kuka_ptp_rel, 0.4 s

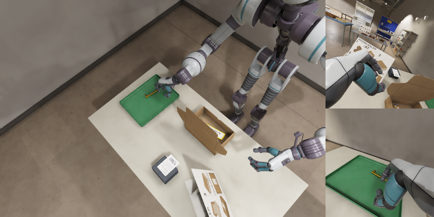R joints 18 27 -10 114 -12 -99 101, 613 -394 862, 36 4 -93, 9 -100 -1, 17, tips 24 32 133, 25 84 135, 9 54 93. L joints 8 49 10 122 70 -50 51, 603 315 1080, 22 -79 -57, -96 -27 -1, 32, tips 21 -32 153, 30 -84 155, 6 -85 154. Torso joints 540. Base. Camera 1093 352 2291, -25 -41 -88, -74 67 -10

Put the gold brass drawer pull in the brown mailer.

R: PTP_REL {A1 2.12, A2 0.69, A3 3.48, A4 -10.89, A5 0.28, A6 3.89, A7 2.02}
R: GRIP(17.3)
L: PTP_REL {A1 -0.05, A2 0.02, A3 0.10, A4 0.03, A5 0.08, A6 0.01, A7 -0.04}
L: GRIP(32.4)
